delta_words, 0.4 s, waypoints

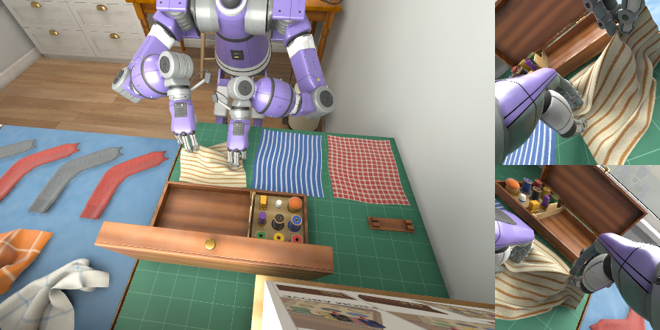R -164 527 458, 1 100 -7, 10 -7 -99, 0, tips 15 44 123, 23 58 125, 6 57 124, -10 43 56. L -42 606 471, 0 100 -1, 6 1 100, 22, tips 16 -30 122, 23 -68 124, 6 -67 123, -10 -40 63. Base. Camera 1379, 0 81 59, 100 0 0

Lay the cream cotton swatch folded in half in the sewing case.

R right 0t502512495i499494498m500494497r500499501 L up 4 away 1 tipnear 6 open 1t500502501i500502501m500501501r500499495
